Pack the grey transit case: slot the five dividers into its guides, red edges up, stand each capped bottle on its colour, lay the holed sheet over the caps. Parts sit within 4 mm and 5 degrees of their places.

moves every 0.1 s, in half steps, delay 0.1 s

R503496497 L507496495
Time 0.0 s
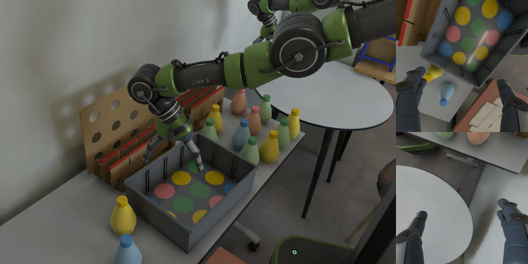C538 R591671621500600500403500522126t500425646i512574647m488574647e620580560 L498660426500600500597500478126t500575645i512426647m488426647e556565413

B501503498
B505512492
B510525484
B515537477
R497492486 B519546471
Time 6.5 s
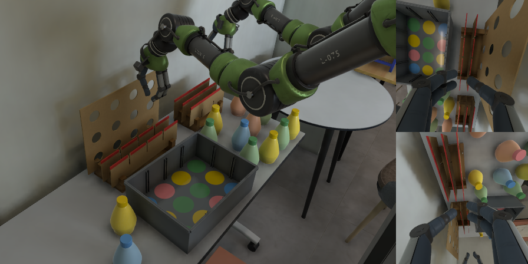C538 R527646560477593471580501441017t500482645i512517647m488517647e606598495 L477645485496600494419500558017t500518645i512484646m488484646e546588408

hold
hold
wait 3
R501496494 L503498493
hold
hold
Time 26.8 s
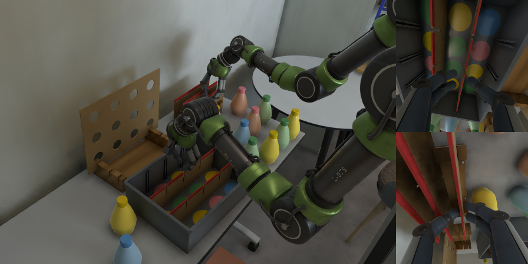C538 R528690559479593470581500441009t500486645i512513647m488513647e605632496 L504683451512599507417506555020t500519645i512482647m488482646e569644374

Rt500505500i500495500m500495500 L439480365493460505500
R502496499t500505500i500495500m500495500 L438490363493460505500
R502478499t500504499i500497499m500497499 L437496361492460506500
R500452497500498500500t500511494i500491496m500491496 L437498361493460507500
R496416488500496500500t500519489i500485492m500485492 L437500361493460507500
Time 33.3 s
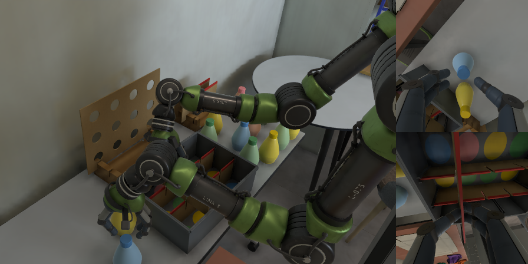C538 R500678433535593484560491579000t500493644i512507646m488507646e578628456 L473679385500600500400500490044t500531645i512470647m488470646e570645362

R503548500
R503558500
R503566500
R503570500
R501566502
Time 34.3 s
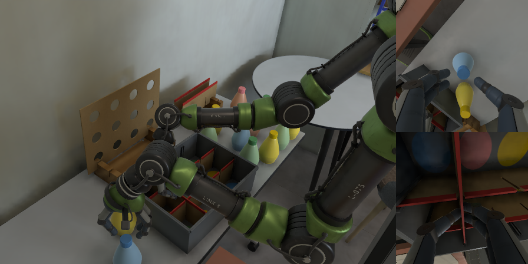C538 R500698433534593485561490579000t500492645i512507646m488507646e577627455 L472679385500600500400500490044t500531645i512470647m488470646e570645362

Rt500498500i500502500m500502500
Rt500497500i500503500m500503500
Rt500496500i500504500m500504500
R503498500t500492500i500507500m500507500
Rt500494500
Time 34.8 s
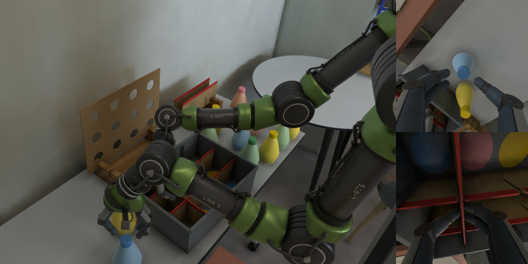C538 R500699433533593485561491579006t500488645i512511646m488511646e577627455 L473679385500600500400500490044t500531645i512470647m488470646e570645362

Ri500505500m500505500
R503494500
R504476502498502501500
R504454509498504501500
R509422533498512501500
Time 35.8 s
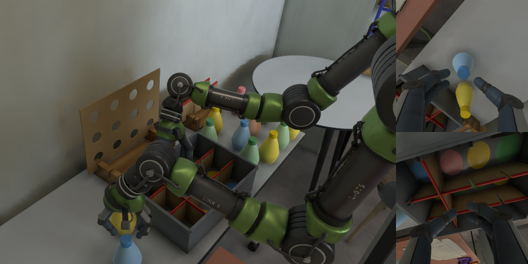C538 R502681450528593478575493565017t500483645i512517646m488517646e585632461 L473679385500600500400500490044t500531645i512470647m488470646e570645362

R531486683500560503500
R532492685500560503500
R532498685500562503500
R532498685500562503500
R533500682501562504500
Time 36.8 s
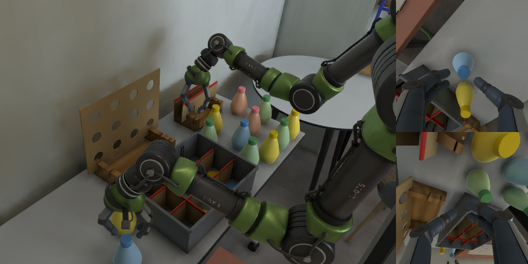C538 R513678522498594465599497488017t500483645i512517646m488517646e598634484 L473679385500600500400500490044t500531645i512470647m488470646e570645362

R532498678500560503500
R531498669500556503500
R526500648502550503500
R522506622502542503500
R515510585501530502500
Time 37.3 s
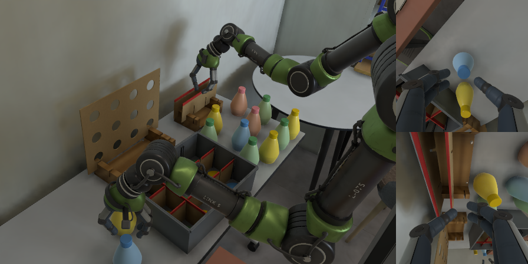C538 R518678556483593467587499451017t500483645i512517646m488517646e599628498 L473679385500600500400500490044t500531645i512470647m488470646e570645362

R511514554501520502500
R505510528
hold
hold
hold
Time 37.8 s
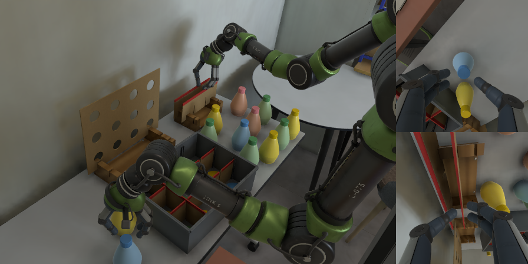C538 R520681565478593470581500441017t500483645i512517646m488517646e598625503 L473679385500600500400500490044t500531645i512470647m488470646e570645362

hold
hold
hold
R499498496
hold
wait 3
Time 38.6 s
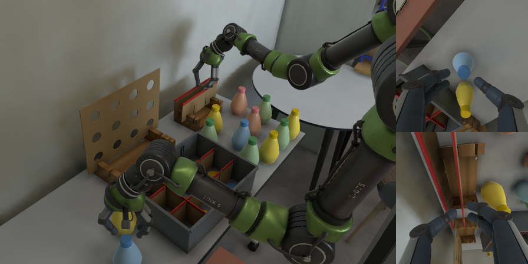C538 R519681565478593470581500441017t500483645i512517646m488517646e598625503 L473679385500600500400500490044t500531645i512470647m488470646e570645362

R502518496
R502538496
R502552496
R500550497t500503500i500496500m500496500
R500540497t500504500m500495500
R500526497i500495500
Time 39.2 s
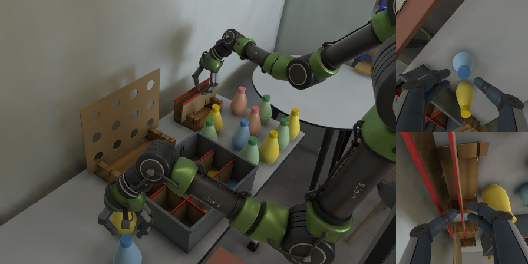C538 R519688565478593470581500441016t500483645i512516646m488516646e598625503 L473679385500600500400500490044t500531645i512470647m488470646e570645362

Rt500504500i500495500m500495500
Rt500504500i500495500m500495500
Rt500504500i500495500m500495500
R502496499t500504500i500495500m500495500
R502478499t500504500i500495500m500495500
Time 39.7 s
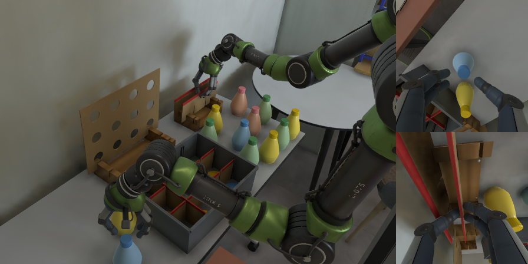C538 R519691565478593470581500441002t500489645i512509647m488509647e598624503 L473679385500600500400500490044t500531645i512470647m488470646e570645362

R502452496t500503499i500497499m500497499
R501418487500496500500t500511494i500492495m500491495
R500390473502490499500t500519489i500486492m500486492
R497384443502478499500t500520489i500485492m500484492
R498396413500468497500i500484492m500484492
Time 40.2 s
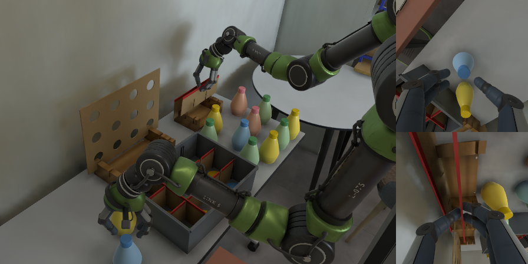C538 R519681564479593470582500443000t500492644i512507646m488507646e599626502 L473679385500600500400500490044t500531645i512470647m488470646e570645362

R497426387500458497500t500518490
R493452373500452497500
R495476364500448497500
R493490361500446497500
R491496359500446497500
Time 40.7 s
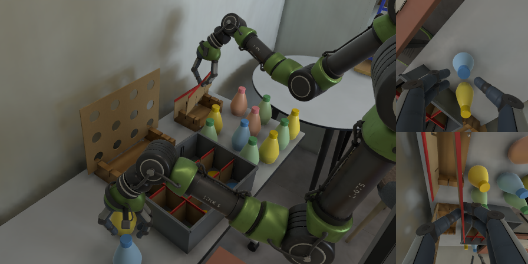C538 R518667543489594467594500466000t500492644i512507646m488507646e599631493 L473679385500600500400500490044t500531645i512470647m488470646e570645362

R491498359500446497500
R494498360500446497500
R494498360502446496500
R494498360502446496500
R494498360500448497500
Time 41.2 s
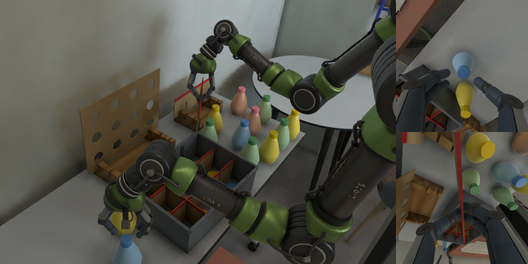C538 R517666516503594467600498503000t500492644i512507646m488507646e599635483 L473679385500600500400500490044t500531645i512470647m488470646e570645362

R494498360499448496500
R494498360500448497500
R493498361500448497500
R494498360500446497500
R494500360500448497500
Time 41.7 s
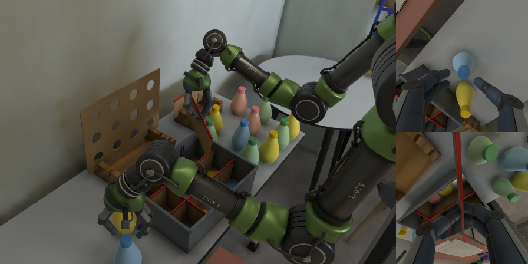C538 R515666488517595472592495538000t500493644i512507646m488507646e597637474 L473679385500600500400500490044t500531645i512470647m488470646e570645362

R494500360500448497500
R494500367500450497500
R496498376500454497500
R497498395500460497500
R498500413500468497500
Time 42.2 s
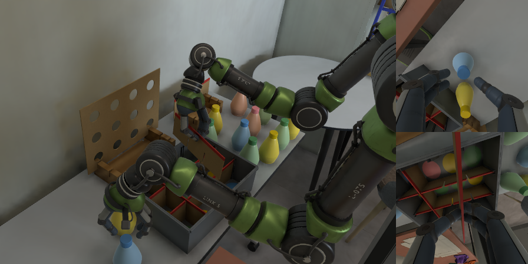C538 R514667462527594481573492567000t500493644i512507646m488507646e593636465 L473679385500600500400500490044t500531645i512470647m488470646e570645362

R499502440499476498500
R501504460500486500500
R501504477500492500500
hold
hold
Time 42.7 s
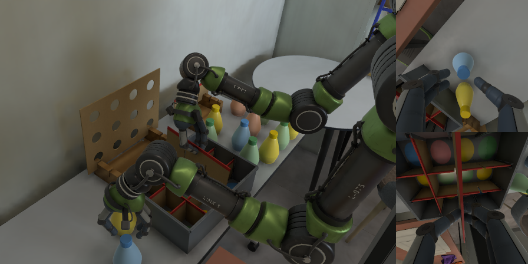C538 R514667449531594486562491578000t500493644i512507646m488507646e590635461 L473679385500600500400500490044t500531645i512470647m488470646e570645362

hold
R503498500498500501500
hold
R503498500
hold
hold
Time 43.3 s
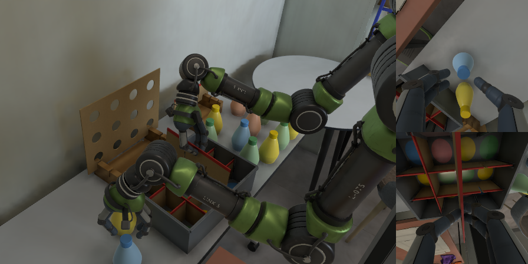C538 R513667449531594486561492579000t500493644i512507646m488507646e590635461 L473679385500600500400500490044t500531645i512470647m488470646e570645362

hold
R503500500
R504500502
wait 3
R503508500502498499500t500517491m500483491
R504516502
R504524499503498500500
R504526499
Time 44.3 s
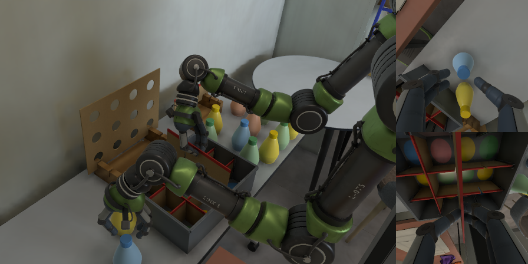C538 R514669449531594487560491579000t500492644i512507646m488506646e590635461 L473679385500600500400500490044t500531645i512470647m488470646e570645362

R506522498
R506514498500500500500
R503512500497500495500
R500512503494500492500
R496512505
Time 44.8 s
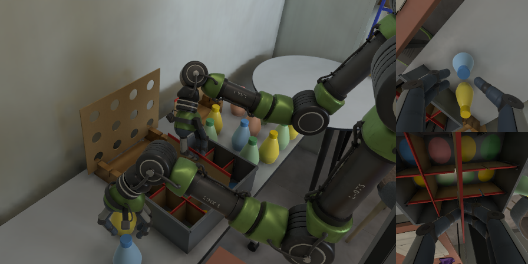C538 R514673449532594487560491579000t500492644i512507646m488506646e592636460 L473679385500600500400500490044t500531645i512470647m488470646e570645362

R498514504495500496500
R500520503
R501526502
R501522502500500500500
R503514500
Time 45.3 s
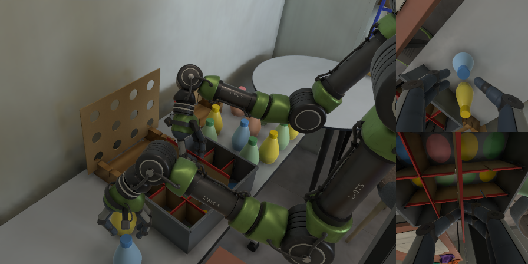C538 R514676449535592484560491580000t500492644i512507646m488506646e590635461 L472679385500600500400500490044t500531645i512470647m488470646e570645362

hold
hold
hold
hold
R502512499501500502500
R502528499
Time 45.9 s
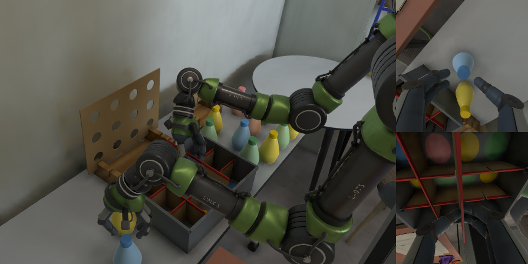C538 R514678449535592484560491580000t500492644i512507646m488506646e590635461 L473679385500600500400500490044t500531645i512470647m488470646e570645362

R502546499
R503558500501500502500
R503568500
R503572500
R503568500
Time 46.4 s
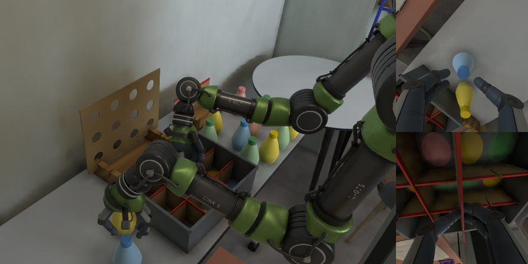C538 R513687449534593485560491580000t500492644i512507646m488506646e591635461 L473679385500600500400500490044t500531645i512470647m488470646e570645362

R503558500
R503542500
R503528500t500513494i500488494m500487494
Rt500504498i500496498m500495498
R503506500t500499500i500501500m500501500
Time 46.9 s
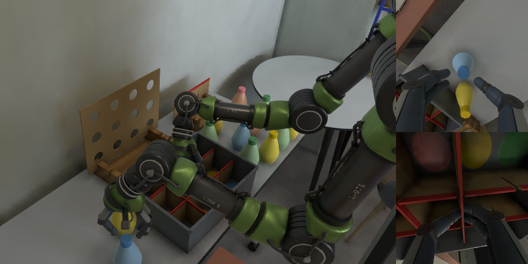C538 R513698449534593485560491580000t500492644i512507646m488506646e591635461 L473679385500600500400500490044t500531645i512470647m488470646e570645362

Rt500498500i500502500m500502500
Rt500497500i500503500m500503500
R502500499t500496500i500504500m500504500
Rt500493500i500507500m500508500
hold
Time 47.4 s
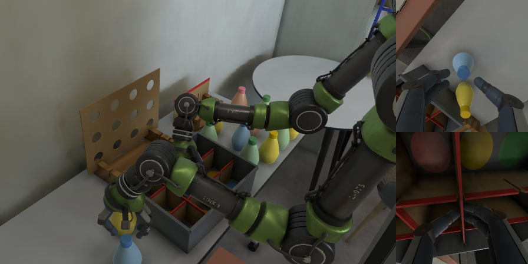C538 R514699449534593485560491580005t500488644i512510646m488510646e591635461 L473679385500600500400500490044t500531645i512470647m488470646e570645362

Rt500496501i500505500
R501496502
R502478503
R502454510500504500500
R501422533501512502500
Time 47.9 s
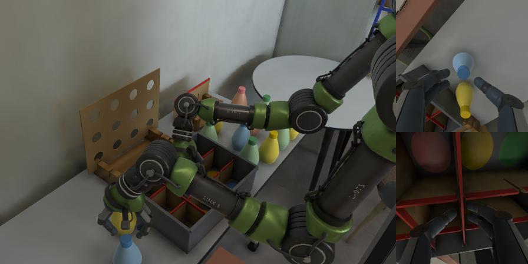C538 R513698449534593485560491580017t500482645i512517646m488516646e590635461 L473679385500600500400500490044t500531645i512470647m488470646e570645362

R503400564501522502500
R503400605501538502500
R503418640502550503500
R501446665502560503500
R502470680502564503500
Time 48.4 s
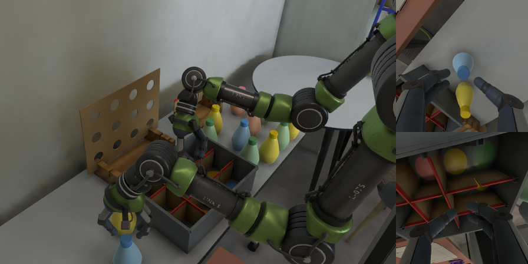C538 R513682463529593480573491568017t500482645i512517646m488517646e593636466 L473679385500600500400500490044t500531645i512470647m488470646e570645362

R501486685502566503500
R502492687503568505500
R504496686503568505500
R504498686505568504500
R504498686506568505500
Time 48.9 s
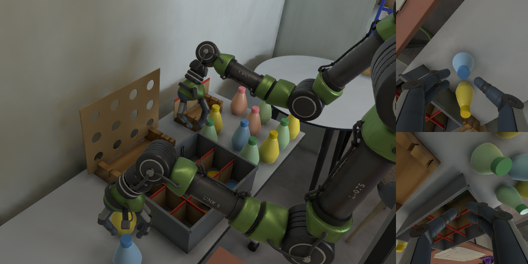C538 R512678499516594471596493529017t500482645i512517646m488517646e595635478 L473679385500600500400500490044t500531645i512470647m488470646e570645362

R502500684506568505500
R501498685505568507500
R501498685503566505500
R502498684503566505500
R502498680505566504500
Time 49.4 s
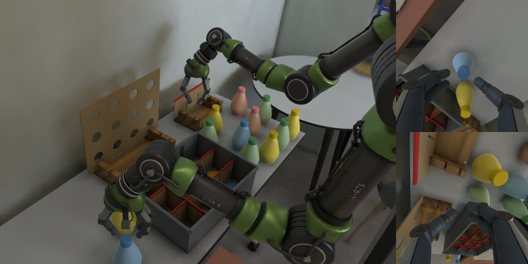C538 R512678536499595469598496483017t500482645i512517646m488517646e594629492 L473679385500600500400500490044t500531645i512470647m488470646e570645362

R501500661506560505500
R500504639505552504500
R501510599505538504500
R502512565504526502500
R500510532
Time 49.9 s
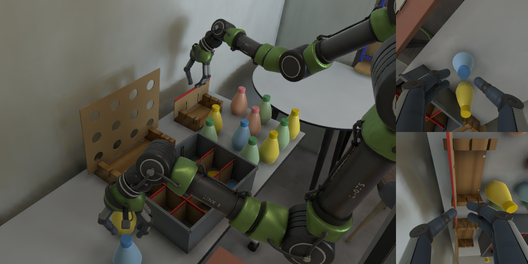C538 R512679567485595474584499447017t500482645i512517646m488517646e591619506 L473679385500600500400500490044t500531645i512470647m488470646e570645362

hold
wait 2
R502498499
hold
R502502499
R500518497
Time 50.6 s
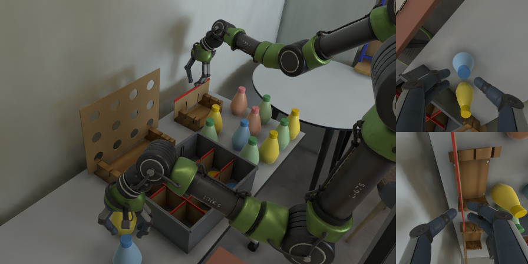C538 R512681571483596476581500442017t500482645i512517646m488517646e591617508 L473679385500600500400500490044t500531645i512470647m488470646e570645362

R499536496
R499550496
R500552497t500504500i500497500m500496500
R500540497t500505500i500496500
R502526499t500505500m500496500
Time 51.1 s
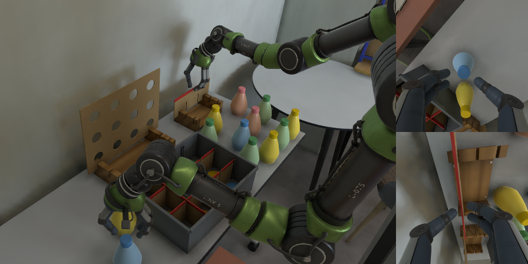C538 R511688571483596476581500442016t500483645i512516646m488516646e589615509 L473679385500600500400500490044t500531645i512470647m488470646e570645362

Rt500505500i500496500m500496500
Rt500505500i500496500m500496500
Rt500505500i500496500m500496500
R502496496t500505500i500496500m500495500
R502478496t500504500i500496500m500495500
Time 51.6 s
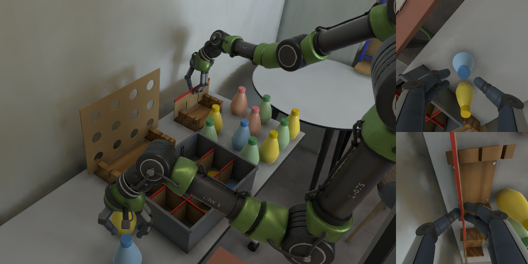C538 R511691571483596476581500442002t500491645i512510646m488510646e589614510 L473679385500600500400500490044t500531645i512470647m488470646e570645362

R502454496t500500499i500498500m500501500
R504416488501496502500t500508496i500495498m500494497
R504390475500490500500t500517491i500489495m500487494
R510384444500478500500t500522488i500484492m500483492
R513394418500468497500m500483492
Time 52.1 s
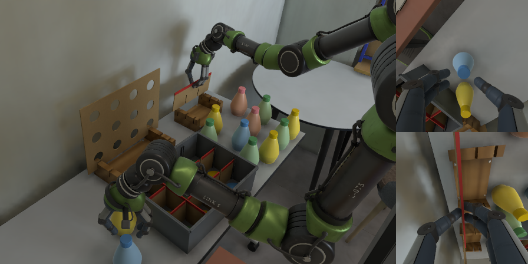C538 R511681570483596476582500443000t500493645i512509646m488508646e591618507 L473679385500600500400500490044t500531645i512470647m488470646e570645362

R517424392500458497500i500484492
R518452380500452497500t500519489
R519476374500448497500
R519490371500446497500
R519496371499446496500
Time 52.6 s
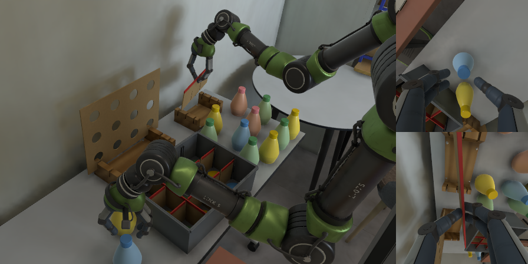C538 R514667551491596474594500466000t500494644i512508646m488508646e595627497 L473679385500600500400500490044t500531645i512470647m488470646e570645362

R518500370499446496500
R518500372502446496500
R518500372500446497500
R518498372500446497500
R519498371500446497500
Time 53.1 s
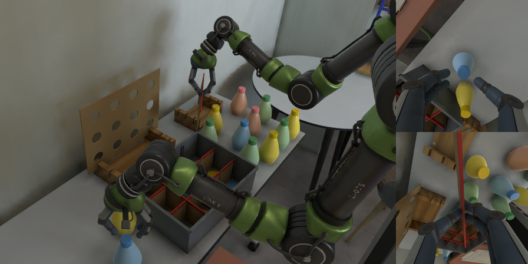C538 R518666526503597474600497502000t500494644i512508646m488508646e598633486 L473679385500600500400500490044t500531645i512470647m488470646e570645362

R521498373502448496500
R521498373502448496500
R521498373499448496500
R521498373499448496500
R521500373499448496500
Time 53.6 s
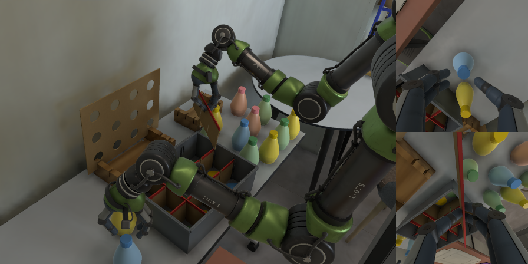C538 R522666501514597479592495538000t500494644i512508646m488508646e601637476 L473679385500600500400500490044t500531645i512470647m488470646e570645362

R519500374500448497500
R518500380500450497500
R518500390500454497500
R516500405500462497500
R514502422500468497500
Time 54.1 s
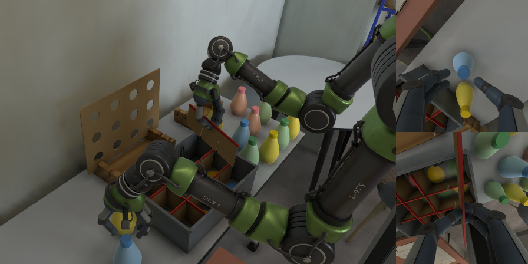C538 R525666477522596486574492567000t500494644i512508646m488508646e602640467 L473679385500600500400500490044t500531645i512470647m488470646e570645362

R510502444500478497500
R508504463499484498500t500518490i500483491m500482491
R505504479
hold
hold
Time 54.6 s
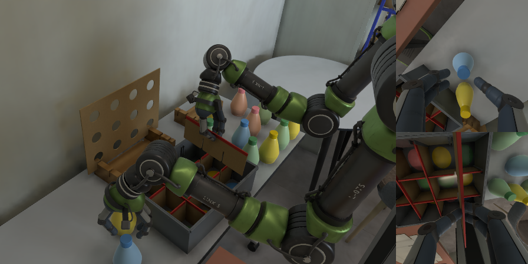C538 R527667466526596491562491578000t500494644i512508646m488508646e603640464 L473679385500600500400500490044t500531645i512470647m488470646e570645362

hold
hold
R500508497503498500500
R499518498504498502500
R500526497505498504500
R502528499
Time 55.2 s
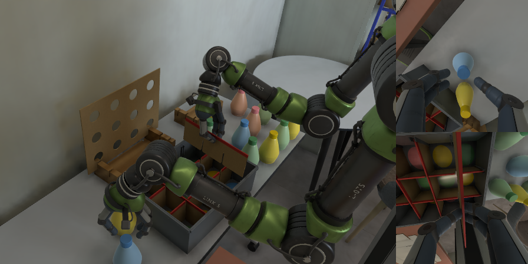C538 R527668465526596491561491579000t500494644i512508646m488508646e603640463 L473679385500600500400500490044t500531645i512470647m488470646e570645362

R505522497
R505514497500500500500
R502510499498500497500
R498512501494500492500
R496512505
